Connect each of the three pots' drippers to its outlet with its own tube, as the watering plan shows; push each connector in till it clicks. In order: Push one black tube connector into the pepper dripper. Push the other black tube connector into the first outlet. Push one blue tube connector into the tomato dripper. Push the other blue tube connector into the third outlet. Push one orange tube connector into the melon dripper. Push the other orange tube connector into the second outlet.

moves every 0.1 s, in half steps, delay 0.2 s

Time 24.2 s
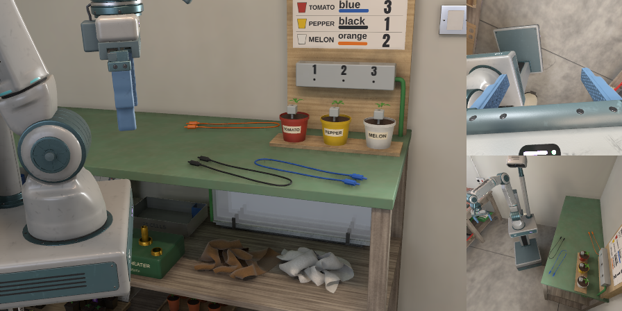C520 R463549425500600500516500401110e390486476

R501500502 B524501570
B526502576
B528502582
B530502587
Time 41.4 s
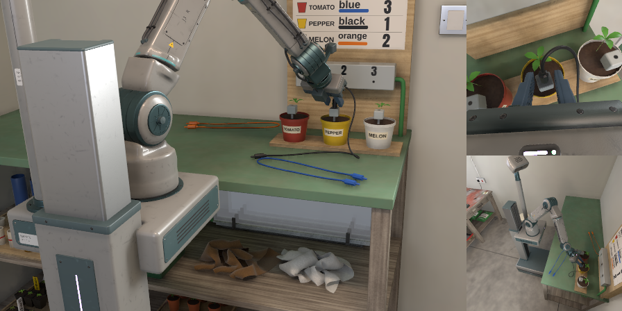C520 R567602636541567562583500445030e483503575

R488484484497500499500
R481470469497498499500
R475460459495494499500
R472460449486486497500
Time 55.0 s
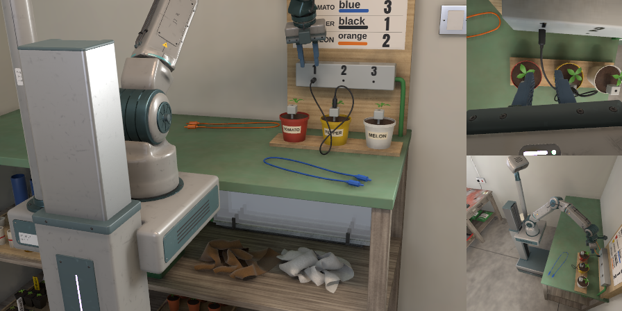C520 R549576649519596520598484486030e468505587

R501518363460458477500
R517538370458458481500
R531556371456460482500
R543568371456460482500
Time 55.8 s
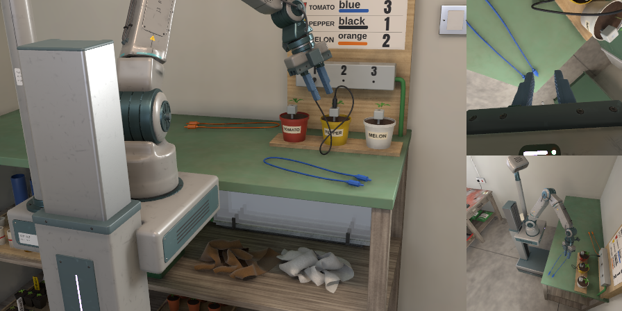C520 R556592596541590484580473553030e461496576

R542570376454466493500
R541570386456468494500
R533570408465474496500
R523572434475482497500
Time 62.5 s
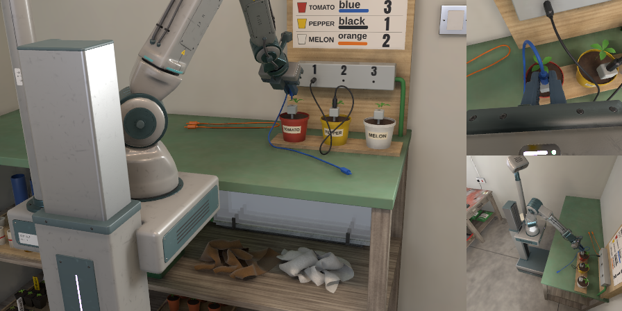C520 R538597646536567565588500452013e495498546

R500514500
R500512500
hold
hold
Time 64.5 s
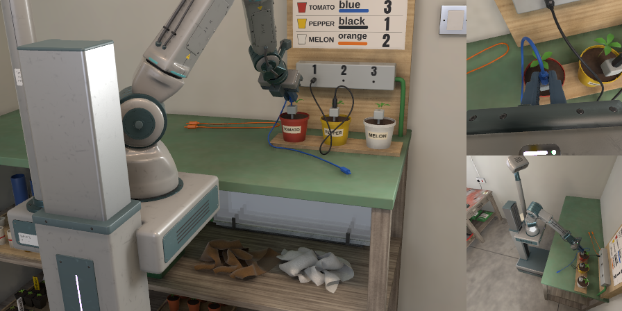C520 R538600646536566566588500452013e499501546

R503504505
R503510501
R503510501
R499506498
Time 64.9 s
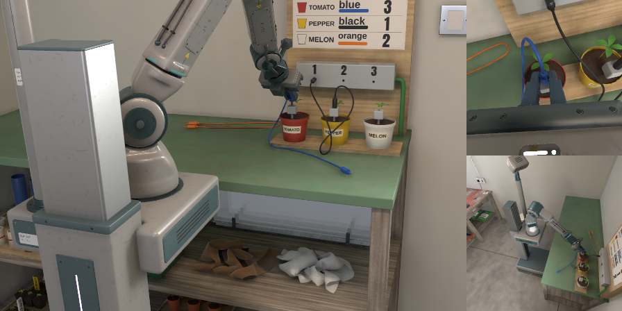C520 R538601648536567565588500452013e499501547

hold
hold
R500510500
R500516500e514512501
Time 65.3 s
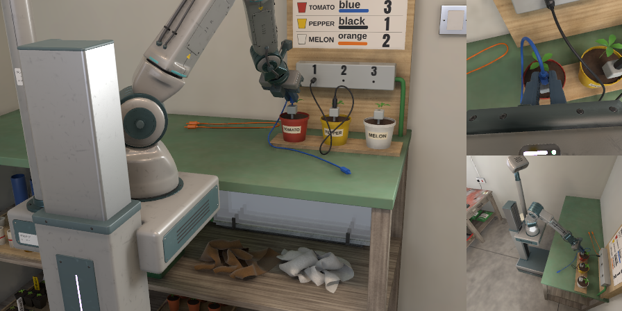C520 R538601648536566566588500452013e500502547

R500522500e519514500
R500522500e517514501
R500520500e512510504
Re505506504
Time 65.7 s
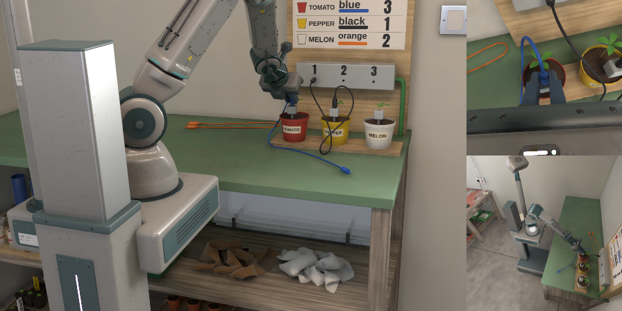C520 R538603648536566566588500452013e503504547

hold
hold
hold
R500506500
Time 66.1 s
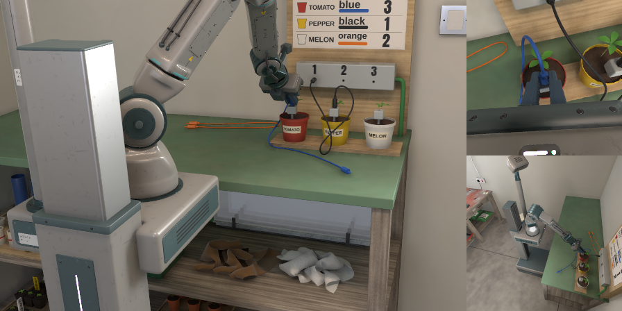C520 R538603648537566566588499452013e503504547

R500498500
R500496500
hold
hold
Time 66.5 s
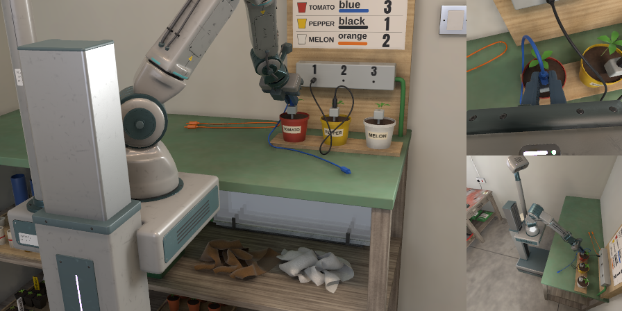C520 R538603648536567565588500452013e502503547

hold
hold
hold
hold
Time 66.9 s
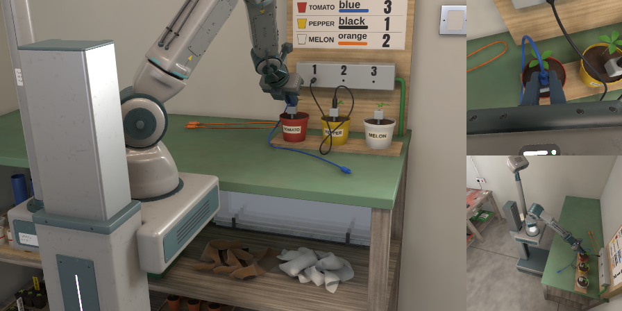C520 R538603648536567565588500452013e501503547

hold
hold
hold
R499498498500500500517
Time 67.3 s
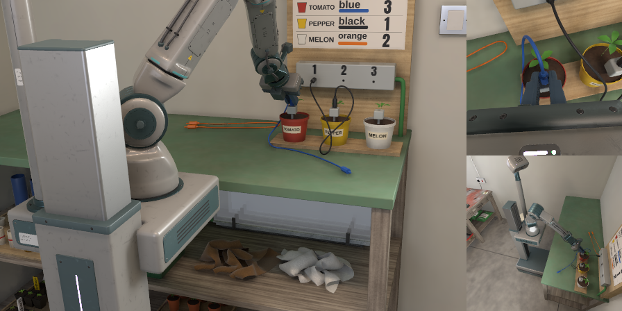C520 R538603648536567565588500452013e501503547

hold
R498500497
R495496491
R490486483
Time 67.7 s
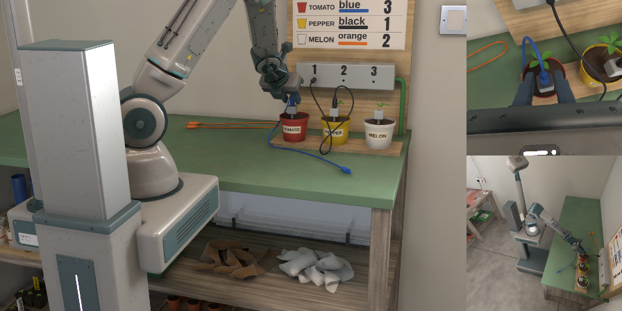C520 R538603647536567565588500452030e501503548

R483472468
R477464455499504505500
R477462446496514512500
R476468445494522518500
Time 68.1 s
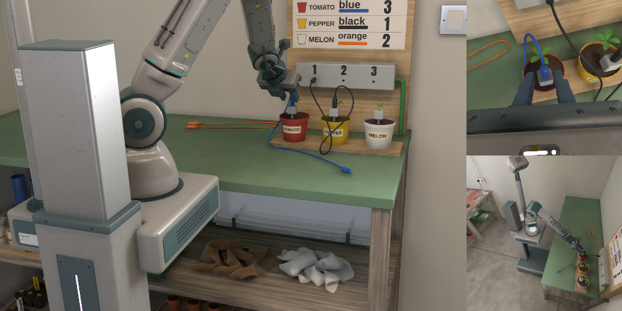C520 R536599643536567565588500452030e498500544

R480478456494522518500
R489490470496518516500
R495494477497516514500
R495496480497516514500
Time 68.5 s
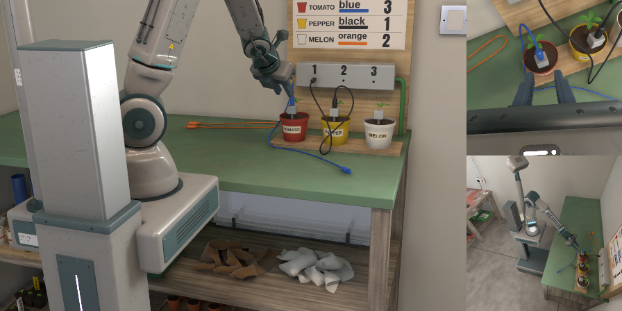C520 R531593633536573558579509439030e478490543

R492494479496516512500
R493494481496516512500
R495494477497518514500
R498496471496524516500
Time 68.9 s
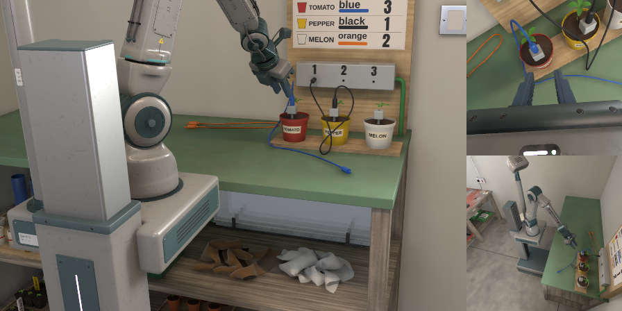C520 R530592630535577553572513432030e469487548

R500498465494530518500e467496511
R500498465493534519500e474496507
R513504459490542522500e483500515
R526514454489554528500
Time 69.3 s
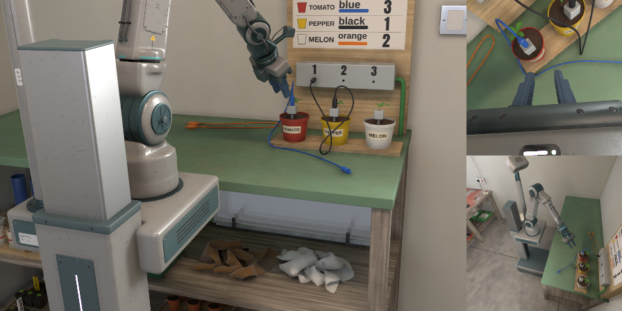C520 R529591623535584543555519419030e459486551

R540524450486562527500
R547530450487566524500
R553530452486568520500
R554532453484568517500
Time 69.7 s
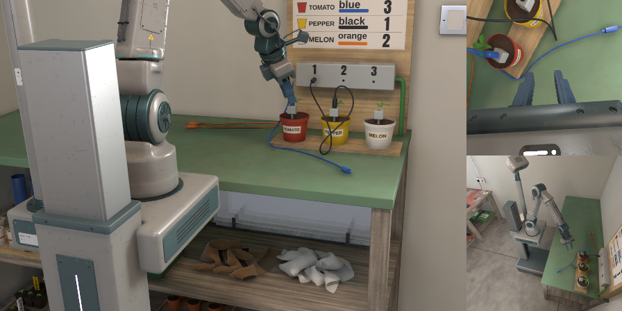C520 R536594613532592522515518403030e459488560

R554532453484568512500
R553530452484568508500
R554528451483570503500
R554528451481570500500
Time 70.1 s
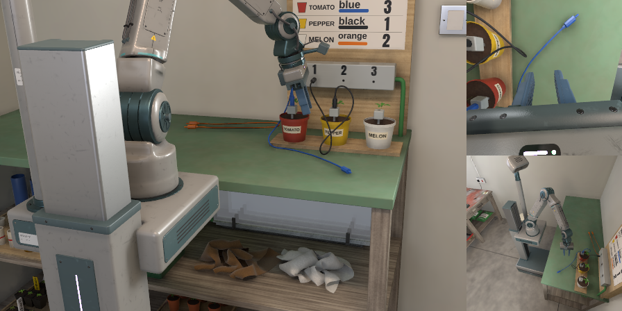C520 R547600603528596498467507406030e462496576

R554530453481568495500
R551528453480566491500
R549528454481562488500
R547530455482560485500
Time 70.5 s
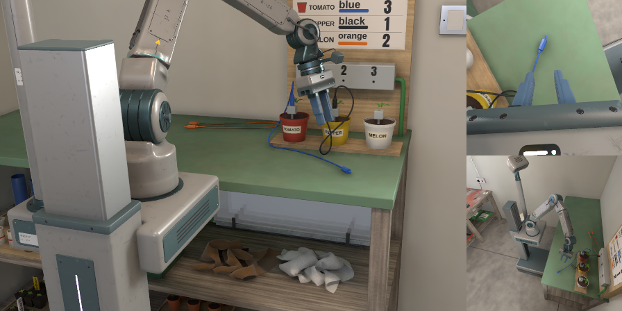C520 R556605595523594476432498427030e466506589

R542540461484550486500
R532550471487538489500
R519556481491524494500
R509558492
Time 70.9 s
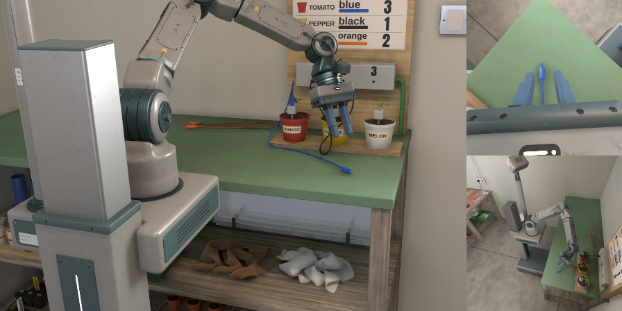C520 R565613586518588455408499461030e475526604

R502550496499504498500
R497536499
R498518501
hold
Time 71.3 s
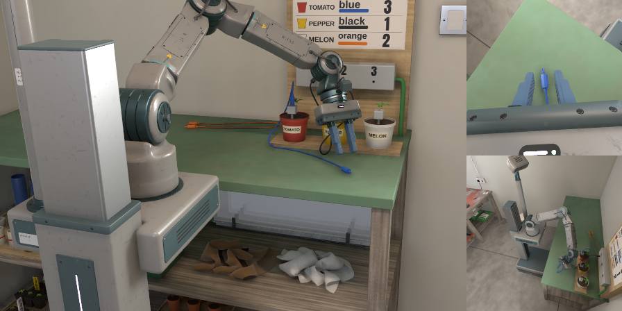C520 R566623585517586453406500466030e478533607

hold
R501518502500496500500
R502538503500492500500
R502550503
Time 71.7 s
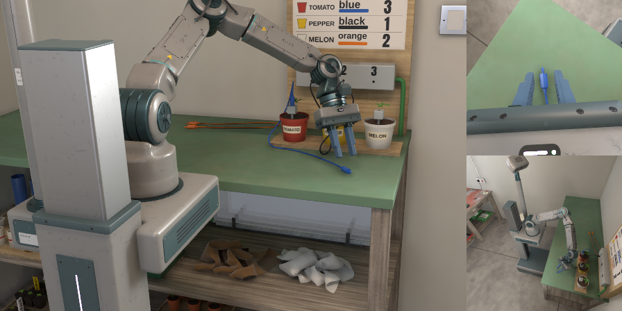C520 R566624585517587453406500466030e478534607

R502546503500496500500
R501534502
R500522500
R500510500
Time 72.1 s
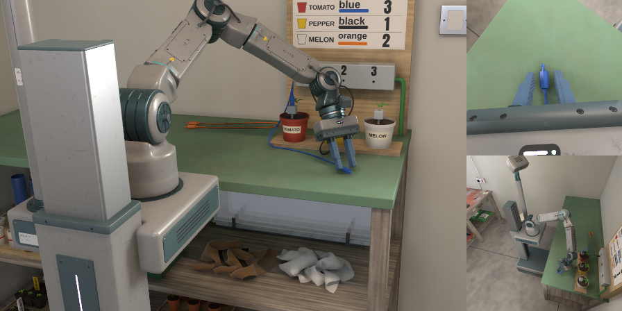C520 R567633586519586453407500462030e480538609

hold
hold
R499506498500500500470
hold
hold
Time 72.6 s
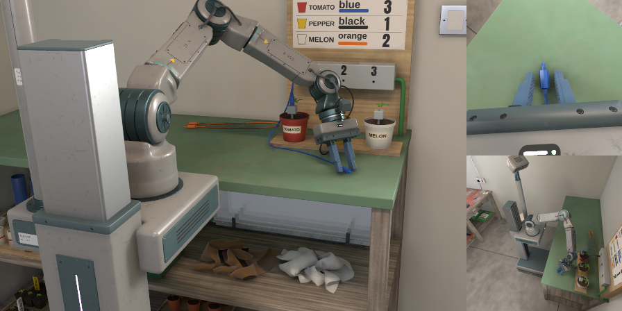C520 R567634586519586453407500462030e480539609

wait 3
R502500499
R502490499
R502474499
R500458500
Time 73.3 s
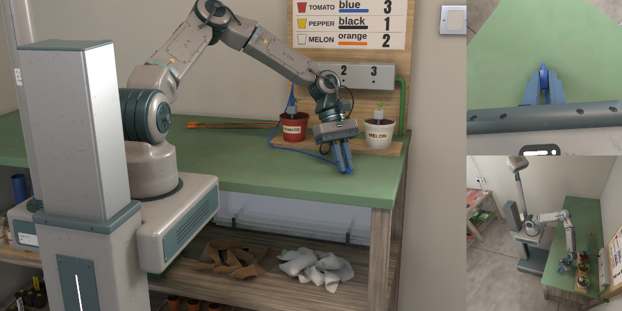C520 R567634586519586453408500462013e480539609

R499446503501496502500
R503438505502490503500
R507432508504480507500
R511430514503466510500
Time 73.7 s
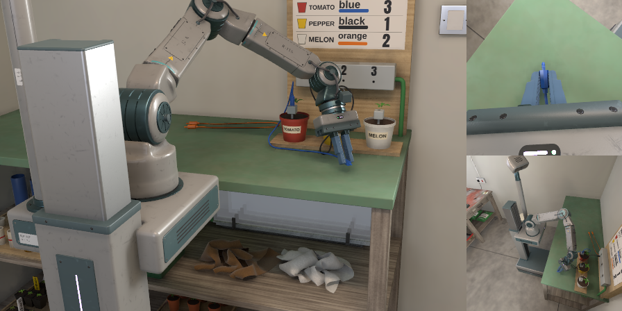C520 R567626586519587454408499460013e478532606

R515430521505452516500
R518428526506440517500
R522428524508436516500
R520428525508434514500
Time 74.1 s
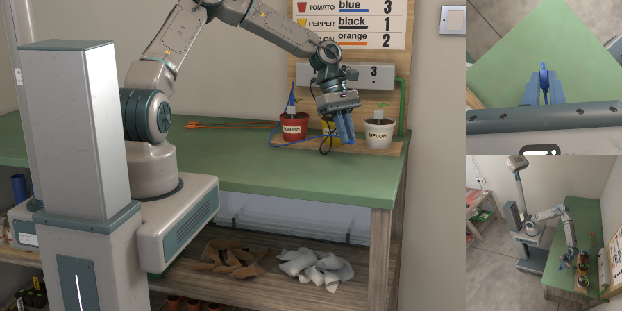C520 R569612589523590462422494438013e478520598

R520430525507434512500
R521430527505434509500
R520430525504434507500
R519430528503434505500
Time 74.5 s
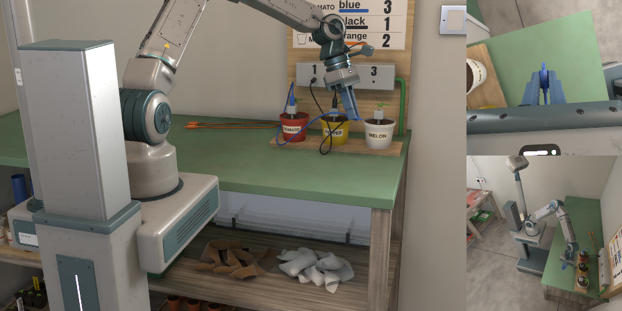C520 R573598594528594478458491410013e479508585

R521434531501434502500
R520442537502434499500
R522456548502432496500
R525468557501432495500
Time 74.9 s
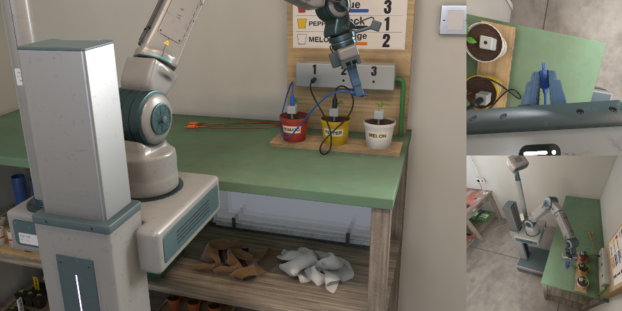C520 R577586599531595491497492400013e480502576

R527482568499434491500
R529488574500436488500
R528492577501436486500
R528490577500434484500
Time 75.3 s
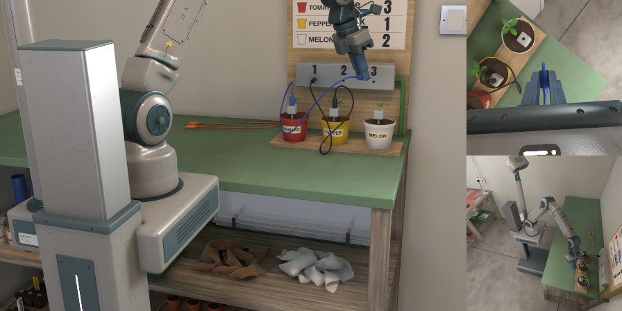C520 R582579612535593508546490412013e485502571

R528492577499436479500
R528492577498438478500
R528498572498444478500
R524508567497452480500
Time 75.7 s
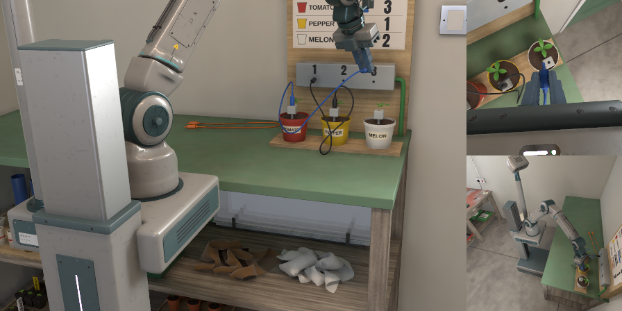C520 R587577625538590522575484436013e490505571

R520524556499468487500
R516536546499480491500
R514548538
R512552535
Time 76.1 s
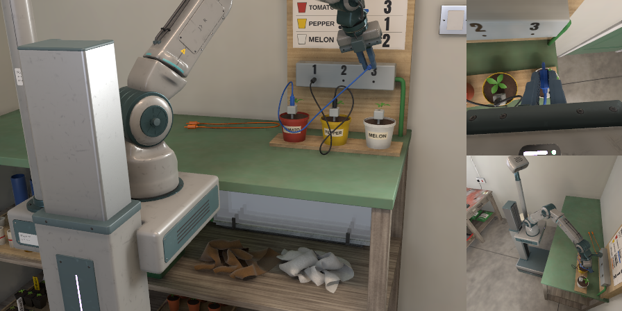C520 R593580640540585533590472466013e498512573

R510550531
R509542527502500499500
R508530516
R503518510
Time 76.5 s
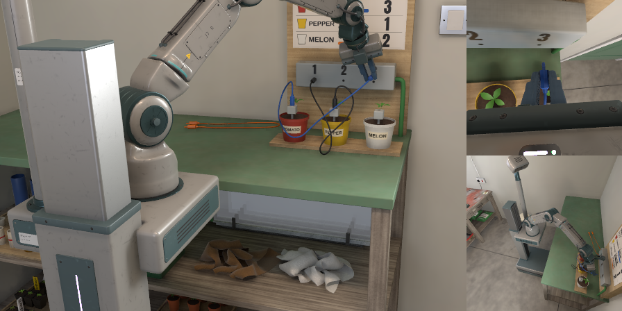C520 R595590647540585534590470468013e502519578

R500506504
R499502503
hold
hold
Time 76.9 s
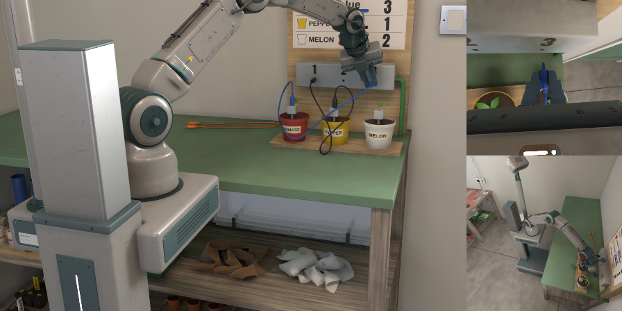C520 R596593649540585535590470468013e503520579

R504500507
R506502513
R507504519
R507502519
R508500516
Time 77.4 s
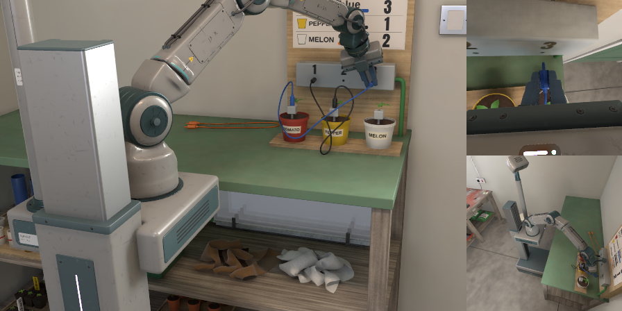C520 R597593650540585535590470468013e504522580

R506500513
R505500511
R503498510
hold
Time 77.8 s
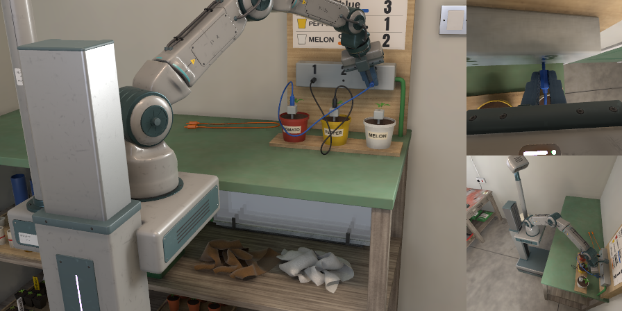C520 R598594653540585535590470468013e505525582

hold
hold
R502500508
R506500513
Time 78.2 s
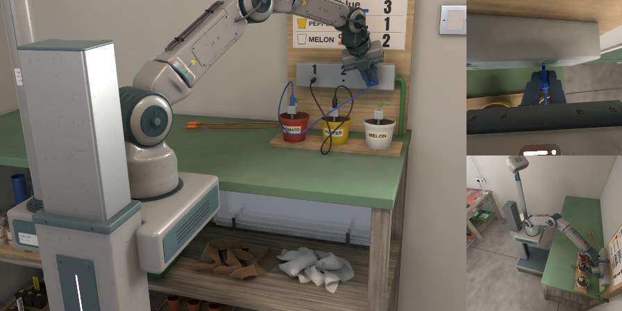C520 R598593654540585535590470468013e505526582

R506500517
R507500519
R507500519
hold
